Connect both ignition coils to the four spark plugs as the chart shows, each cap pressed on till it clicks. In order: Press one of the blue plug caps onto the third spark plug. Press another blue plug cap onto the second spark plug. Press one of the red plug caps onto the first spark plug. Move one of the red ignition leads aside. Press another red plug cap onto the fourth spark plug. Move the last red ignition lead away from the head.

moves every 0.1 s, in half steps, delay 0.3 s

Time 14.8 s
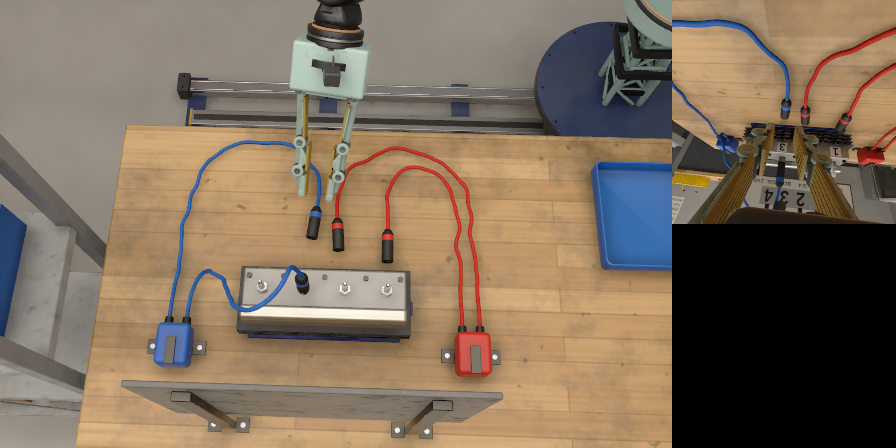C569 R491773374488571431598500483034e584635469

R495546483
R498526489
R499518493
R499510496
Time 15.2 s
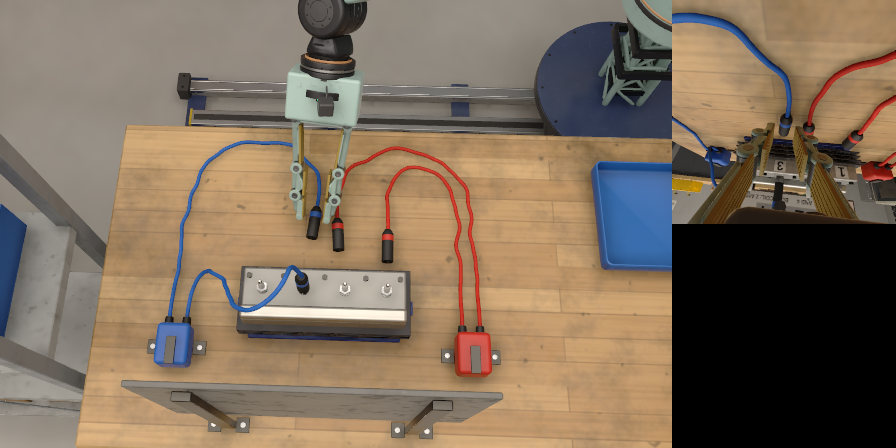C569 R489785369490571430599499485034e579646465

R500504497
R500504497
hold
hold
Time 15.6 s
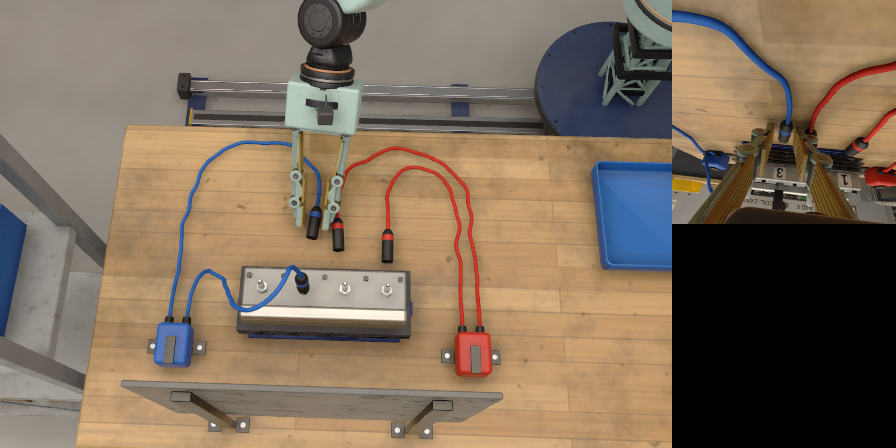C569 R489788368489571430599500485034e578649463

R500504497500500500490
R500504497500500500490
R500504497500500500490
R500502500500500500474
R500502500
hold
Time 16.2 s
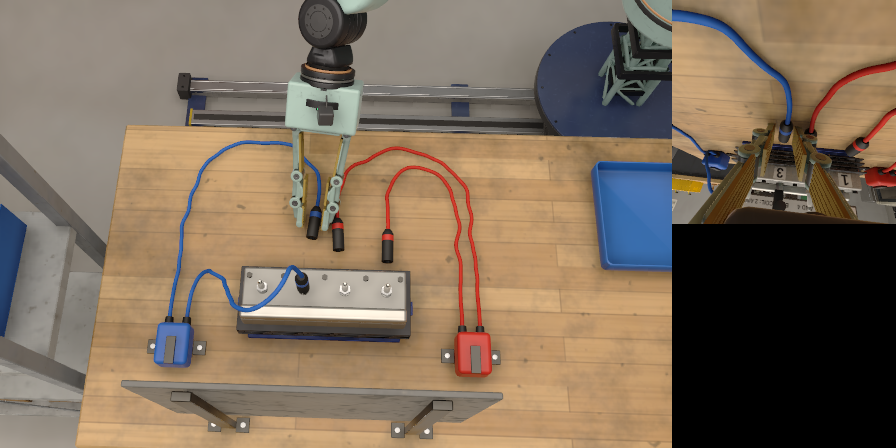C569 R489788367489571430599500485026e578649463

hold
hold
R501480501
R501458501501496504500
R504436502506480519500
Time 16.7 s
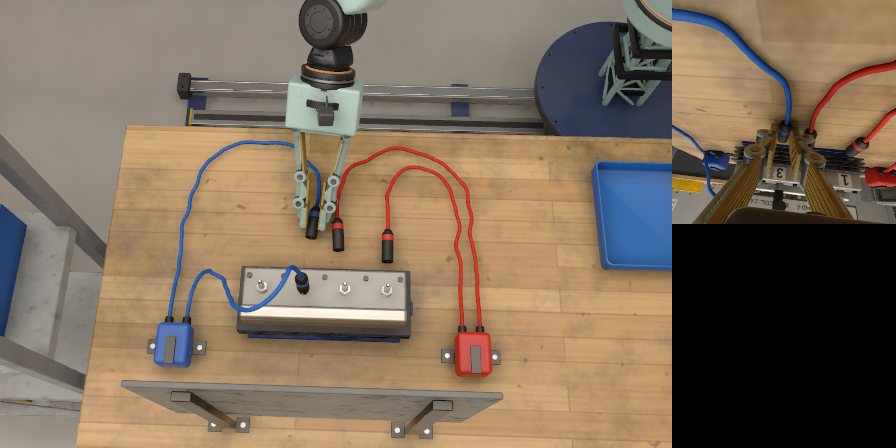C569 R489788367489571430599500485020e578649463

R507434499512460537500
R510436496516446550500
R512438495516444553500
R513444491517442555500
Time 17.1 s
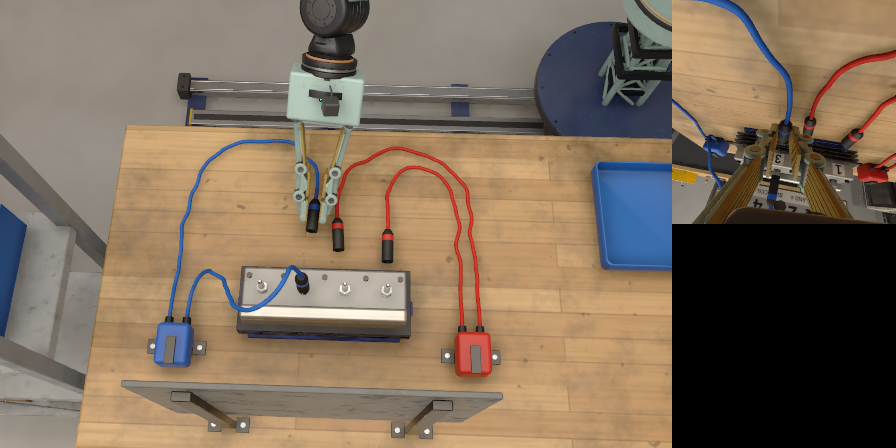C569 R490779368489571431599510494020e580644464

R516448488517442555500
R516450485515444556500
R518452484514444555500
R518456478516444553500
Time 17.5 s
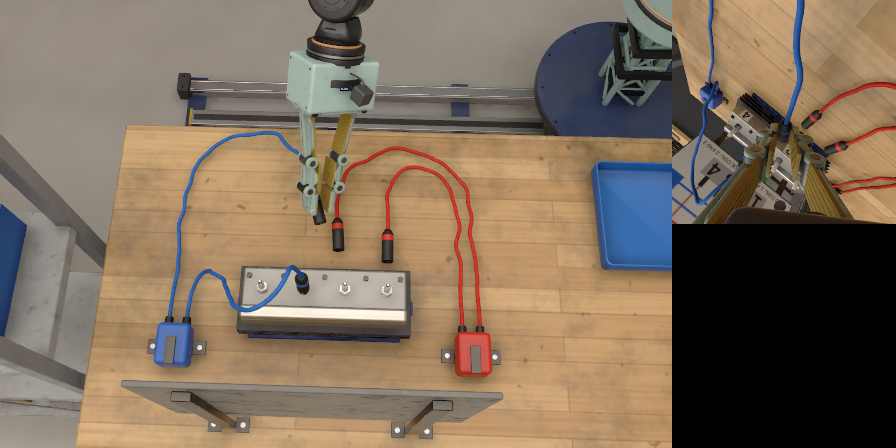C569 R492767366488574434582545536020e587634464

R518460475517442555500
R518464473515442556500
R520468471515444556500
R519474467514446555500
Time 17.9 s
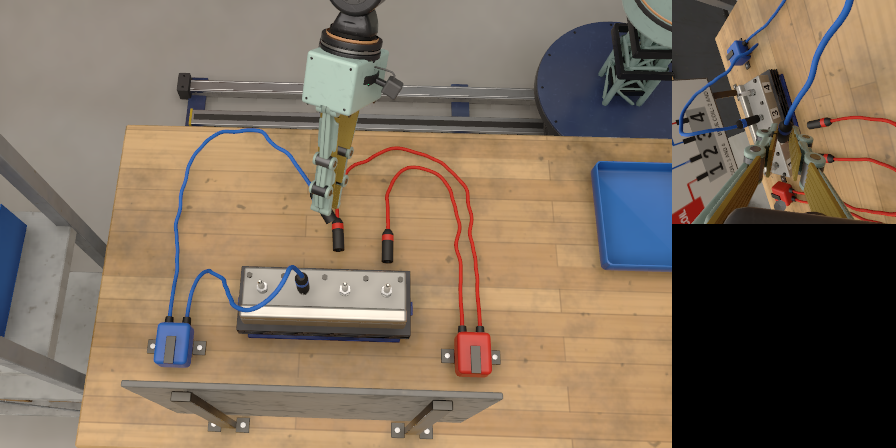C569 R496757362484576437538564567020e594626462

R517478466517444555500
R516482464517444555500
R515488460516446553500
R514494458513448553500
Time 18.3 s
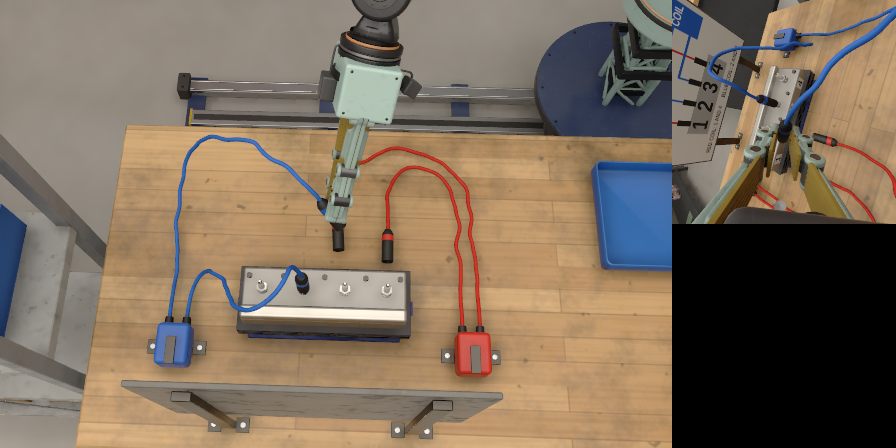C569 R500751356480575438481560578020e600621459

R512498457511448552500
R511502455513448550500
R508506452513448550500
R507512451511456542500
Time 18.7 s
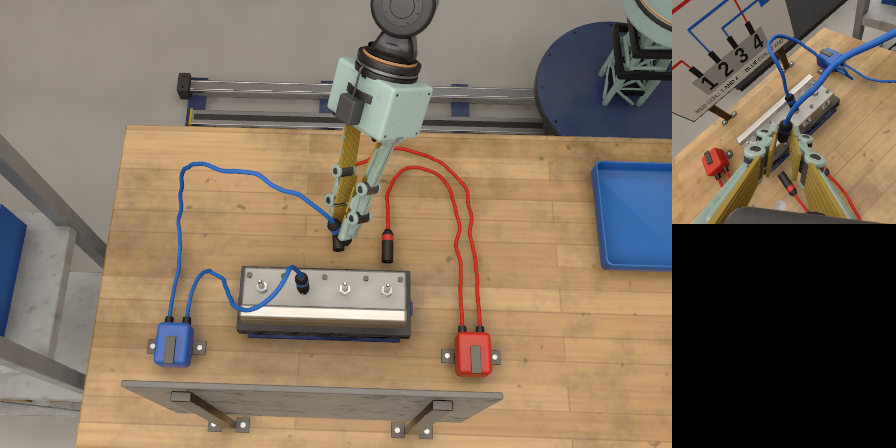C569 R503749348476574437434534566020e604619455

R503514452506472527500
R499512460501486513500
R500510470500496506500
R501506483
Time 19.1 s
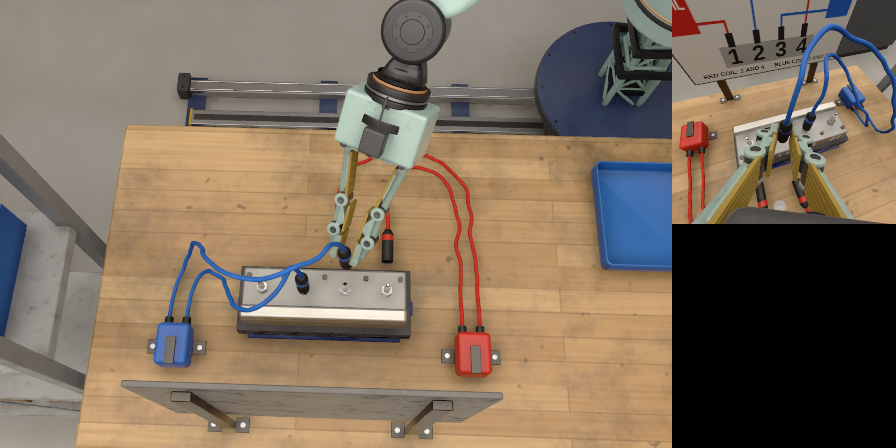C569 R504751338474572435409504541020e605622449

hold
hold
hold
hold
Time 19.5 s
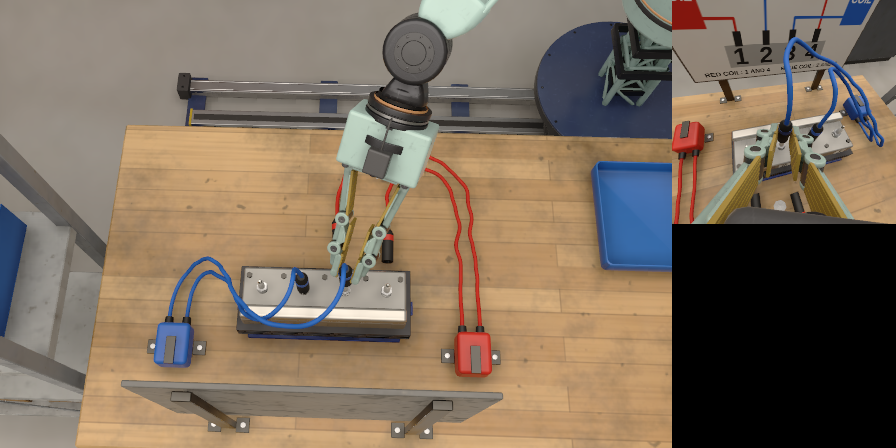C569 R504752332473571435407500538020e605625446

R497506500500498500500
R497514500
R499522499
R500522500
R500524500499500501500
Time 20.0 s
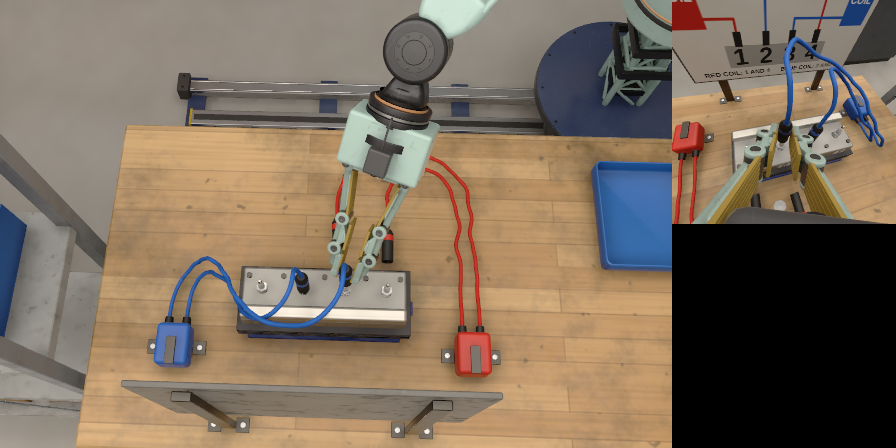C569 R504753333473571435407500538020e605625446

R500528500
R500530500
R500528500
R501532501
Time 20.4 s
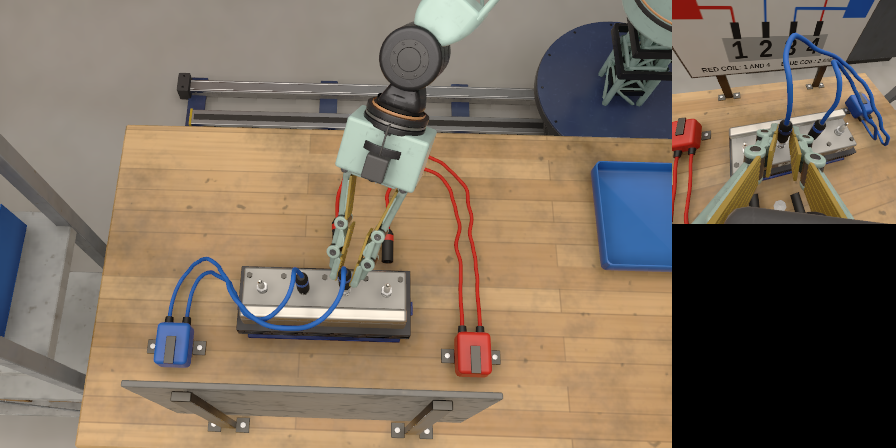C569 R504757333474571434407500537020e603628445

R501532501
R501530501
R500528500
R501522501
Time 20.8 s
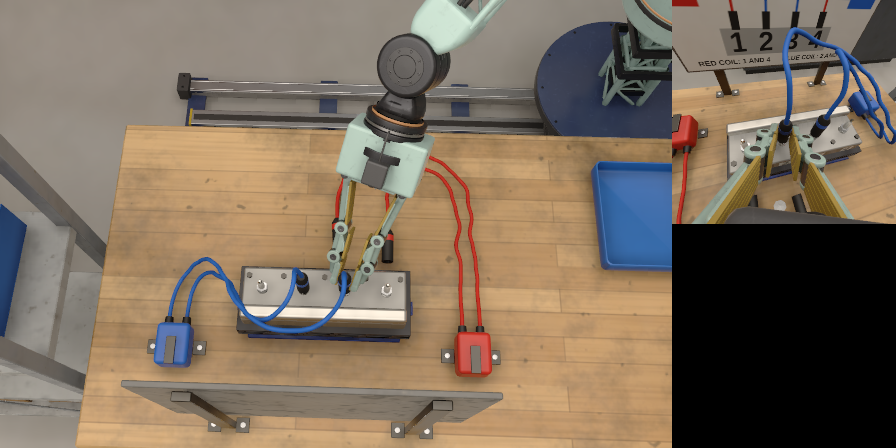C569 R504762332473570433407500537020e602631444

R501520501
R501512501
R500504503
R500502503
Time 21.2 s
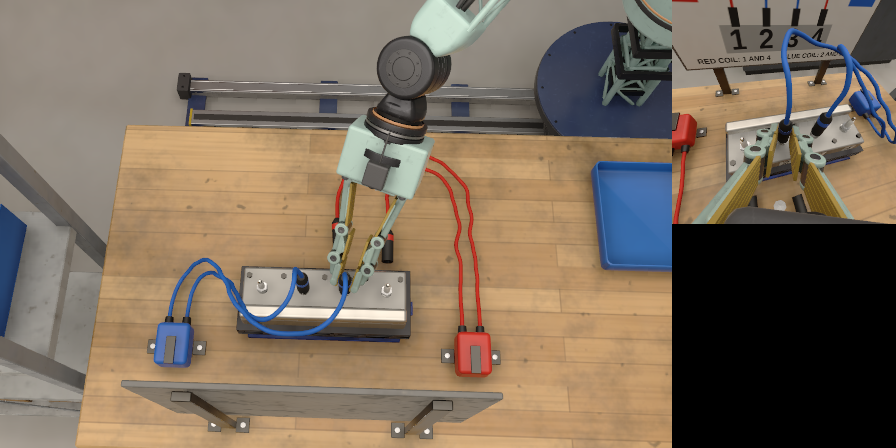C569 R504763332473569433407500537020e601631443

R500502503
hold
hold
R500502503501500501520
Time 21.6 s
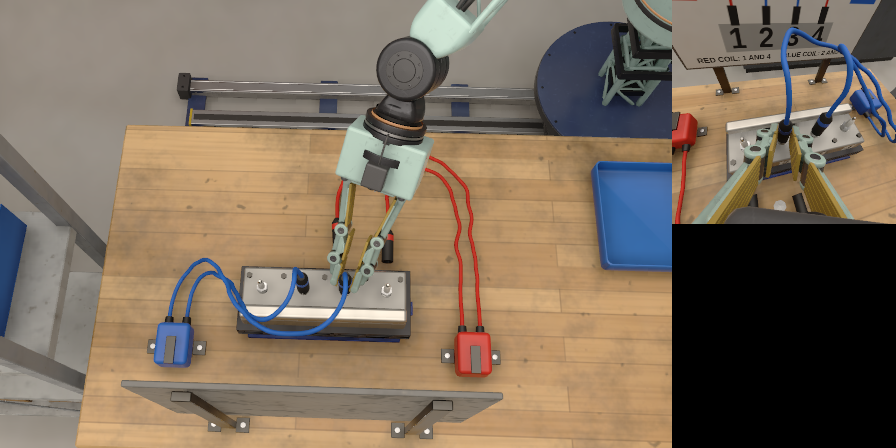C569 R504763332474571434407500537020e601631443

hold
R500502503501500499500
hold
hold
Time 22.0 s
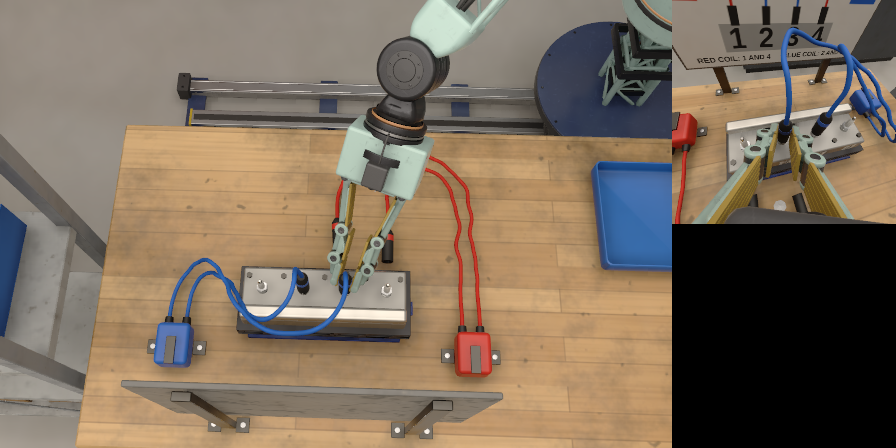C569 R504763332474570434407500537020e601631443

hold
R504488510
R512466532
R519450545498510491500
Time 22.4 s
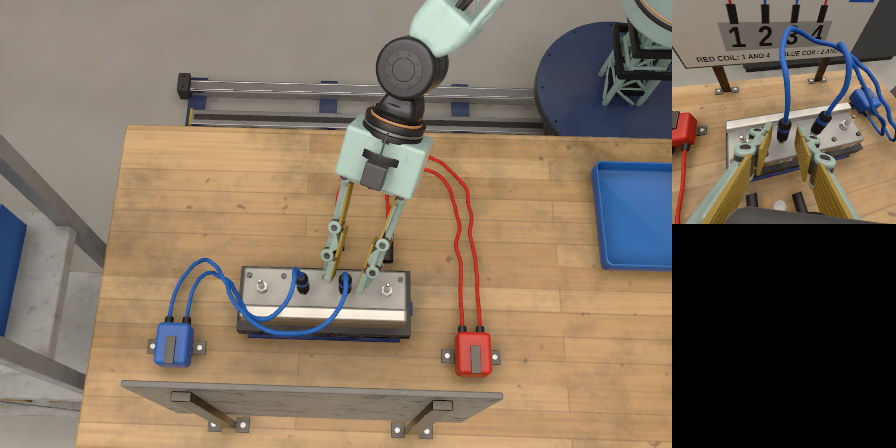C569 R504764333474571434407500537040e601631444

R519452545494526473500
R516470536494538460500
R515480532491544454500
R514486528490546453500
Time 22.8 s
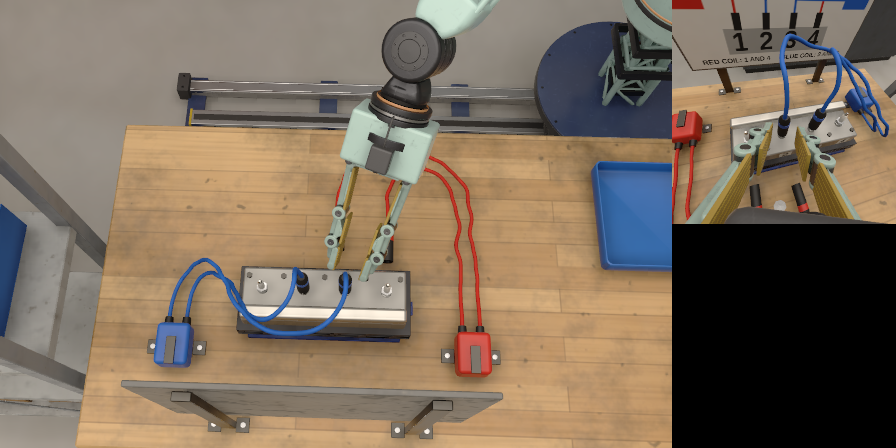C569 R505759337473570434407500538040e604625448

R514494528491546451500
R514496530491548449500
R517494533490550447500
R518502535489552446500
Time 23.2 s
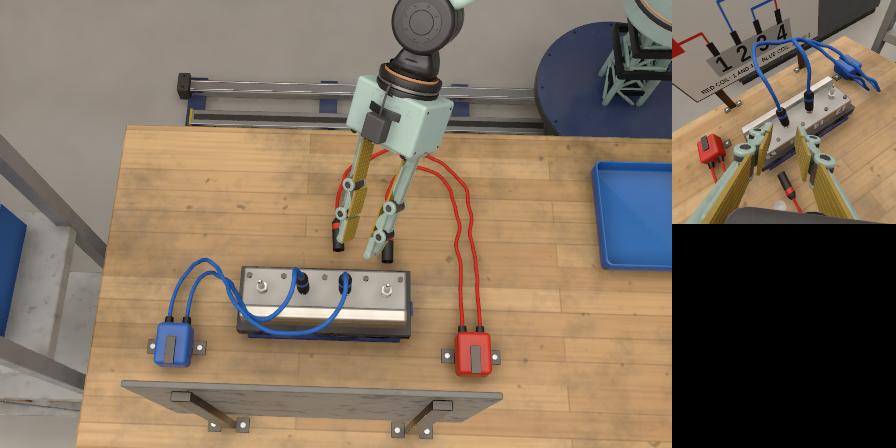C569 R509752344475573436425527560040e607618452

R521506535489554443500
R521508535488558441500
R519510534488558441500
R519516534488558438500
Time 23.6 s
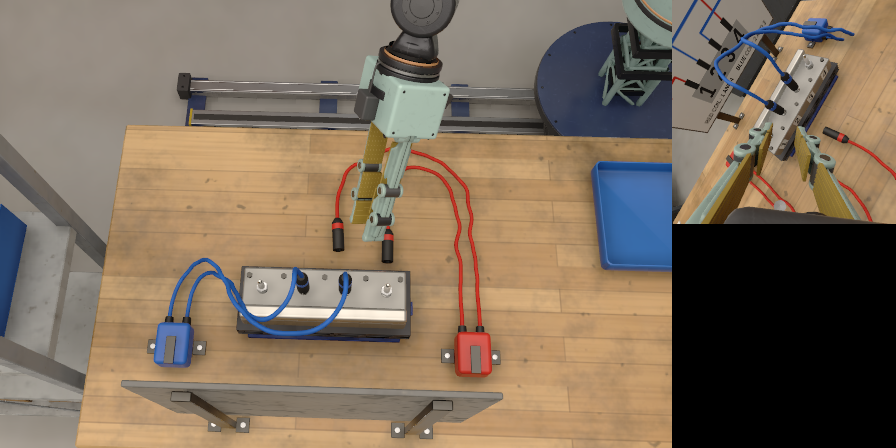C569 R512751351480576439465553577040e608615455

R518520532488558438500
R518524529486558440500
R518526526486560440500
R516530521486558440500
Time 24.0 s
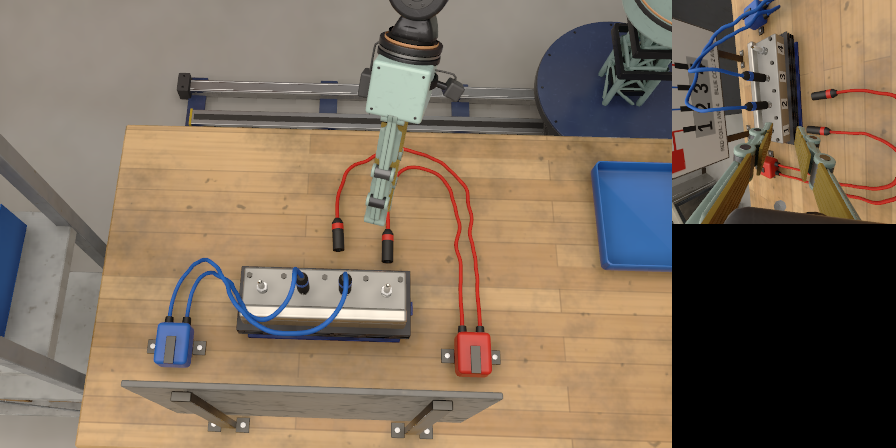C569 R517754359487577438531563572040e606614459

R515532514486558440500
R511538509486558440500
R508536503487554444500
R506534500488546451500
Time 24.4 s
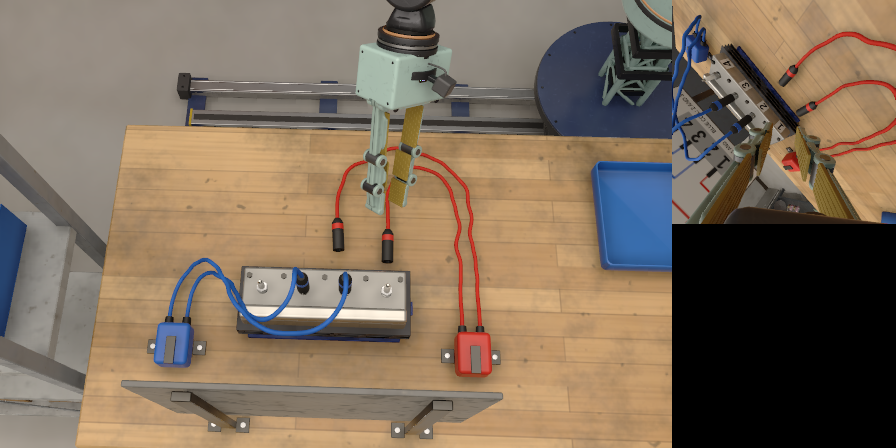C569 R521759364492575435580544541040e603616463

R504526496492536464500
R502524493495520480500
R500522492
hold
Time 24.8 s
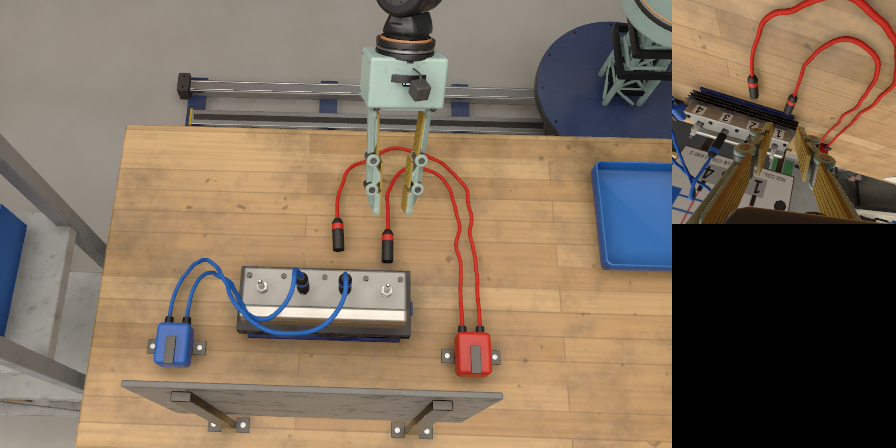C569 R522766365495572430600509502040e598620463

hold
hold
hold
R499522490500498500500
